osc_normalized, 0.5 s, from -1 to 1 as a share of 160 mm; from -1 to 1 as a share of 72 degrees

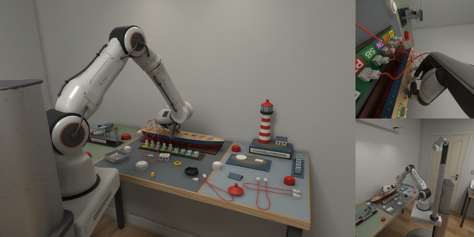R 733 -222 78, 74 -18 -64, 38 91 18, 7, tips 25 45 155, 25 86 156, 9 62 104, -14 59 91, -30 55 84. Base. Camera -574 -410 534, 95 11 -29, 11 -99 -2

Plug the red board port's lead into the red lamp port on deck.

[0.010, -0.001, 0.067, -0.077, 0.063, 0.032, 0.91, -0.001, 0.008, -0.002, 0.004, -0.009, 0.001, 0.000, 0.000, 0.000, 0.001, -0.013, 0.020, 0.000, 0.000, 0.000, 0.000, 0.000, 0.000]
